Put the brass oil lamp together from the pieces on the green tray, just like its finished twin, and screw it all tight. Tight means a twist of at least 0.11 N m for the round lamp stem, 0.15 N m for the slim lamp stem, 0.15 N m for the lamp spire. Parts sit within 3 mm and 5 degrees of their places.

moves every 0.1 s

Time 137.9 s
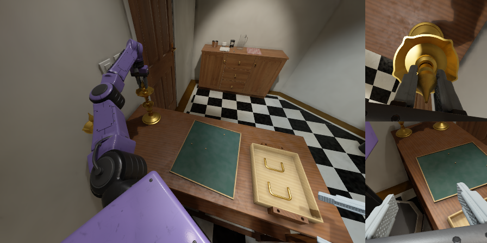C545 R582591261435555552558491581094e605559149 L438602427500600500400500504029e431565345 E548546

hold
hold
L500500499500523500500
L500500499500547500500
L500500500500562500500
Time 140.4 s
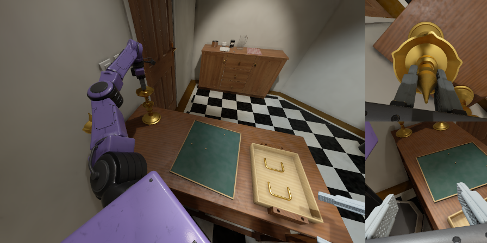C545 R582591261435555552558491581094e605559149 L438602427500600500533500406029e431563344 E548546

L500500500500562500500
L500500500500542500500
L500500500500520500500
hold
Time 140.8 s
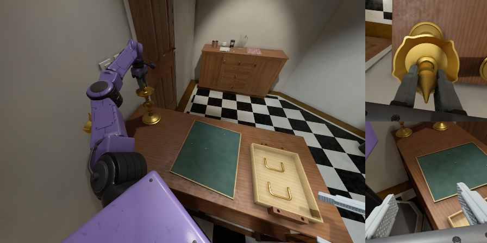C545 R582591261435555552558491581094e605559149 L438602427500600500466500406029e431562344 E548546

hold
hold
L500501500500500500515
L500501500500500500511
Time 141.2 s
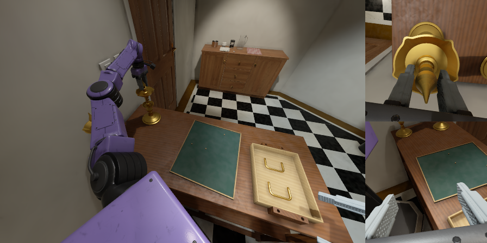C545 R582591261435555552558491581094e605559149 L438603427500600500465500406044e431562344 E548546

hold
hold
L500499499500487500500
L500499499500465500500
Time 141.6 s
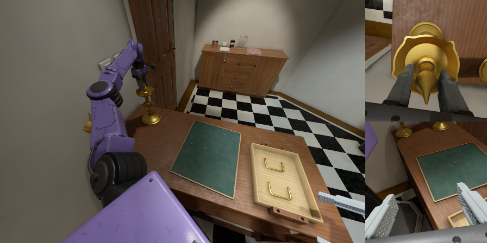C545 R582591261435555552558491581094e605559149 L438603427500600500469500405040e431562344 E548546

L500499500500446500500
L500500500500437500500
L500500500501435500500
L500500500501435500500
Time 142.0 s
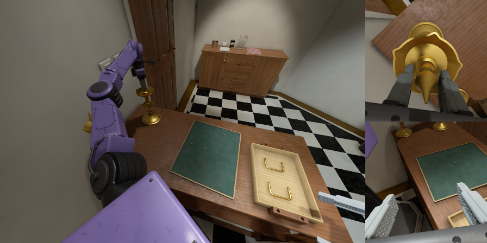C546 R582591261435555552558491581094e605559149 L438603426500600500550500414040e431563344 E548546

L500499500500435500500
L500499500500434500500
L500500500500434500500
L500500500500435500500
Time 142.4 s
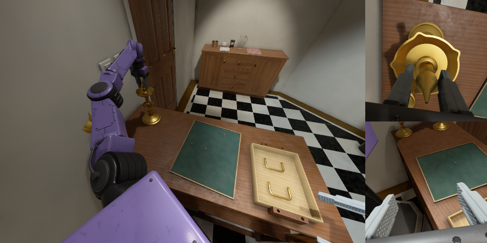C545 R582591261435555552558491581094e605559149 L438602427500600500595500470040e431563344 E548546

L500500500500435500500
L500500500500435500500
L500500499500435501500
L500500499500435501500e500505501
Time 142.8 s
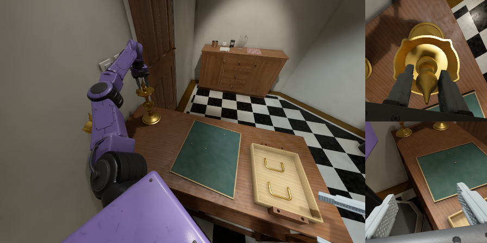C545 R582591261435555552558491581094e605559149 L438603426500600500581500559040e431563344 E548546

L500499500500434500500
L500500500500434500500
L500500500500435500500
L500500500500435500500
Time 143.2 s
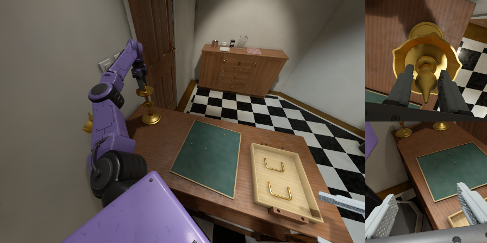C545 R582591261435555552558491581094e605559149 L438602427500600500510500599040e431564345 E548546

L500500500500435500500
L500499500500435500500
L500500500500435500500
L500500499500435500500
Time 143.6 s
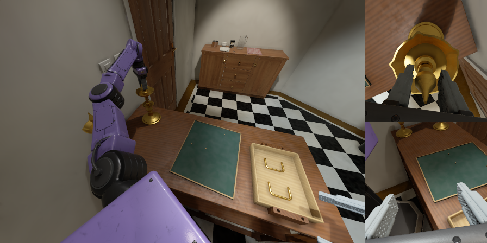C545 R582591261435555552558491581094e605559149 L438602427500600500433500574040e431565345 E548546

L500500499500434500500
L500500500500434500500
L500500500500447500500
L500500500500470500500
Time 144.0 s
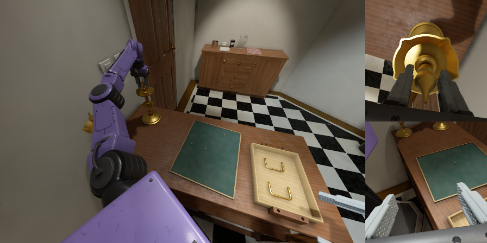C545 R582591261435555552558491581094e605559149 L438602427500600500400500508040e431565345 E548546

L500500500500489500500
hold
hold
hold
L500499499500500500460
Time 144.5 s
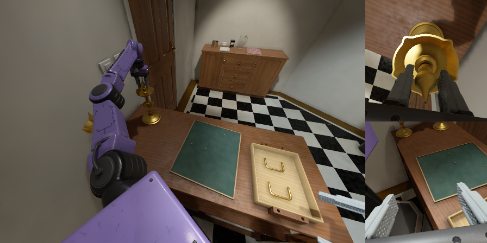C545 R582591261435555552558491581094e605559149 L438602427500600500400500504040e431565345 E548546

hold
hold
L500500500
L500500500500513500500
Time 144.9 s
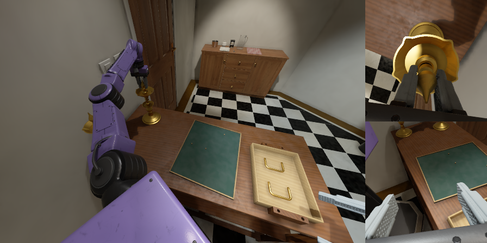C545 R582591261435555552558491581094e605559149 L438602427500600500400500504029e431565345 E548546

L500500500500535500500
L500500500500554500500
L500500500500563500500
L500500500500565500500
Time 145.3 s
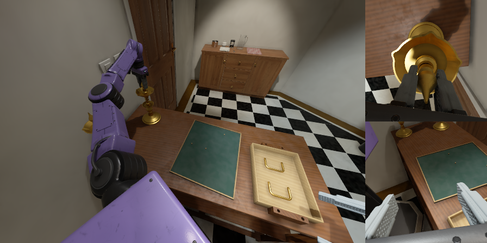C545 R582591261435555552558491581094e605559149 L438602427500600500424500565029e431565345 E548546

L500500500500566500500
L500500500500565500500
L500500500499565500500
L500500500500565500500
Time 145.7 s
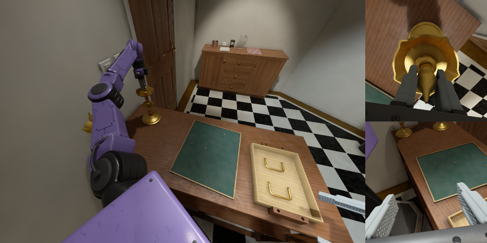C545 R582591261435555552558491581094e605559149 L438602427500600500487500599029e431564345 E548546

L499500499500566500500
L499500499500566500500
L499500500499565500500
L500500500500565501500
